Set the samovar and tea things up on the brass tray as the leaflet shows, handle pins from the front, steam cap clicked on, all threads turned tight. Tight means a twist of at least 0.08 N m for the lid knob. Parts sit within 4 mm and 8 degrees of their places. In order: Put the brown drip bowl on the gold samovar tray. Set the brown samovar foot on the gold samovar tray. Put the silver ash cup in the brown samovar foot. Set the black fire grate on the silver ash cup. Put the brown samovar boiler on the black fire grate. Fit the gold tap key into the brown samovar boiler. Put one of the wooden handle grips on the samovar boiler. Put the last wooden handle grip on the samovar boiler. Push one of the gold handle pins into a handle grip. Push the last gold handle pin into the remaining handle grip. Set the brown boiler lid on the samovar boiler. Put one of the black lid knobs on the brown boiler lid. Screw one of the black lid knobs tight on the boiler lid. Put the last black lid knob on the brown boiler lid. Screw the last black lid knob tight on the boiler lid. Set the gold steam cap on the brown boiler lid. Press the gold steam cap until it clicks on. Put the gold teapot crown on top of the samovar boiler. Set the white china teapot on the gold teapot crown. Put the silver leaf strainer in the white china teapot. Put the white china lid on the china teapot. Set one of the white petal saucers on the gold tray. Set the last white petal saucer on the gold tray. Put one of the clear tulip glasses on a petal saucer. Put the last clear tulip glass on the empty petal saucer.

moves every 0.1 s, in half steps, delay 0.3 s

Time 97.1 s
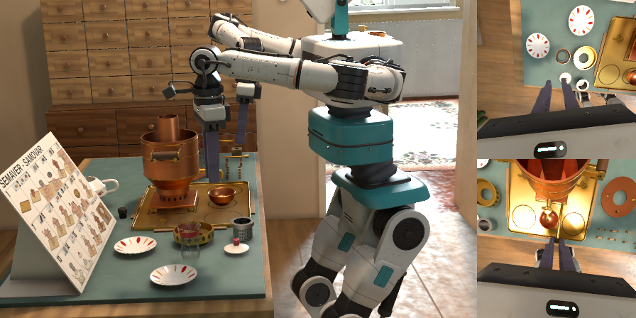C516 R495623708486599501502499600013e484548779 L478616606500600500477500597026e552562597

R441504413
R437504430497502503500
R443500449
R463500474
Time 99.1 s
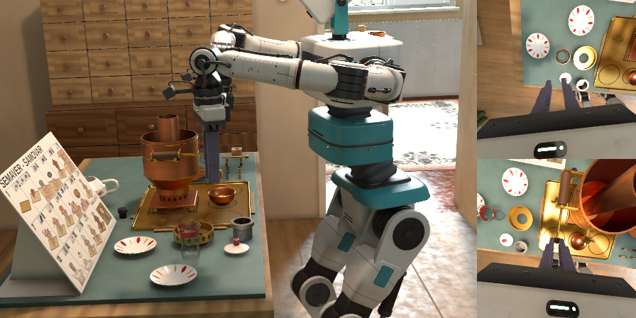C516 R475622675485599500501500600013e490554750 L478616606500600500477500597026e552562597

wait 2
R484498501
R467500500499500501500
R459500502
R459500502
R460500501499502501500
R462500499
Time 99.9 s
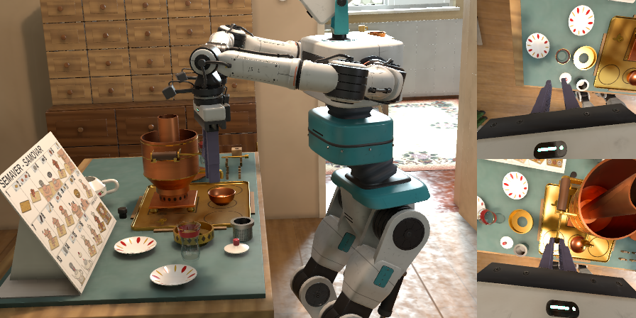C516 R471622675485599500501500600013e489555750 L478616606500600500477500597026e552562597

R465500499
R467500500
R476500500
R482500500
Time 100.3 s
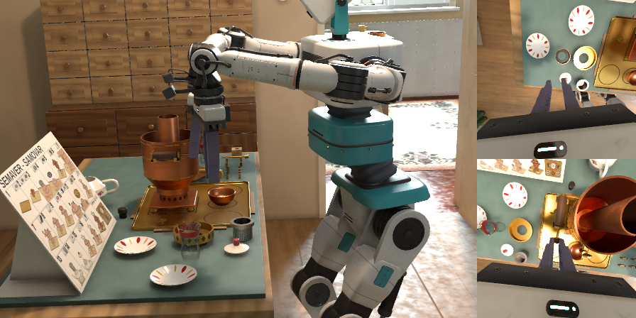C516 R462622675485599499502501600013e489556749 L478616606500600500477500597026e552562597

R490500501
hold
hold
L497484503500492500500
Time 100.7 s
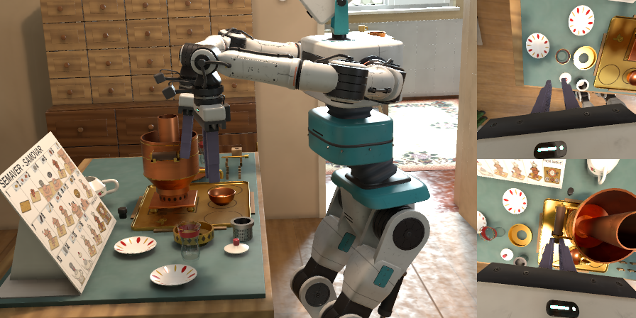C516 R457622675485599499502501600013e490558747 L478616606500600500477500597026e552562597

R500500500500500500512 L496466504500482500500
L501452501500474500500
R500496500 L507446499500472500500
R510480499 L510450496500474500500
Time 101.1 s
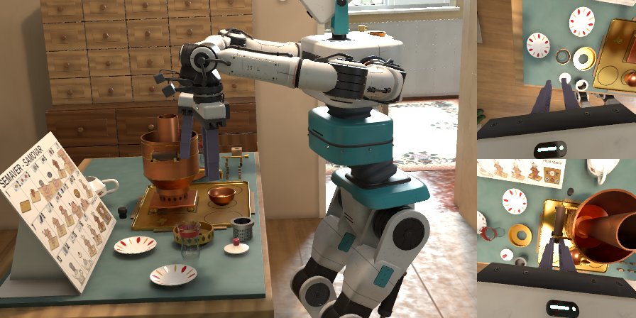C516 R457622675485599499502501600013e490558747 L478614606500600500473500596026e551562597

R523462501 L510458493500480500500
R537450515500492497500 L507476496500490500500
R546446531500486494500
R540448550502484496500
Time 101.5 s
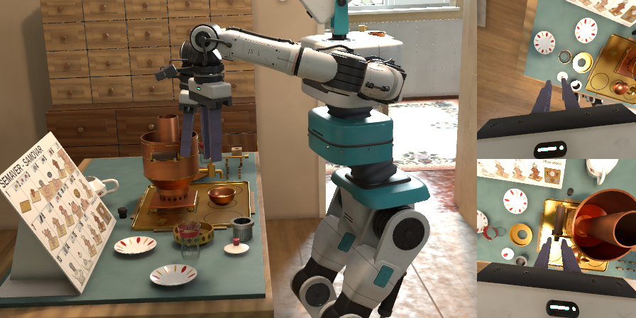C516 R458619675485599499502501600025e490557747 L479603606500600500454500589026e551558598

R530452564503484497503e490464570
R521470562501484499500e491474567
R513490553501484499500
R507500532
